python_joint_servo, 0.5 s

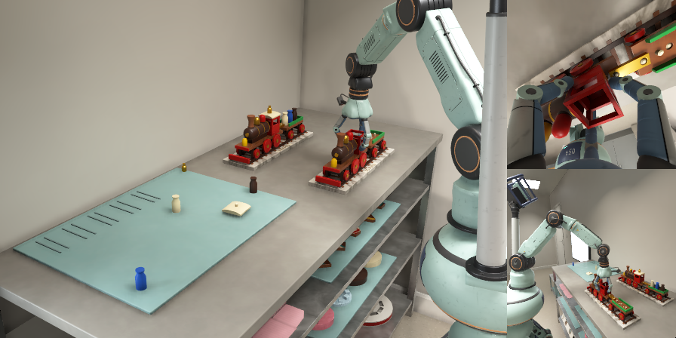R joints 38 33 91 5 49 108, 421 -338 95, 1 -2 -100, -86 -51 0, 60, tips 0 -39 146, 32 19 147, -33 18 147. Torso joints 286. Base. Camera -189 1202 683, 50 -78 -39, -84 -54 1
arm.servo_j([0.661, 0.580, 1.593, 0.089, 0.856, 1.893])
arm.gripper.move(0.060)
arm.move_thumb(0.000, -0.039, 0.146)
arm.move_index(0.032, 0.019, 0.147)
arm.move_middle(-0.033, 0.018, 0.147)
torso.move(0.286)
base.move(0.000, 0.000, 0.000)

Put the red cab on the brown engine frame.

arm.gripper.move(0.071)
arm.move_thumb(0.000, -0.044, 0.146)
arm.move_index(0.037, 0.021, 0.147)
arm.move_middle(-0.038, 0.021, 0.147)
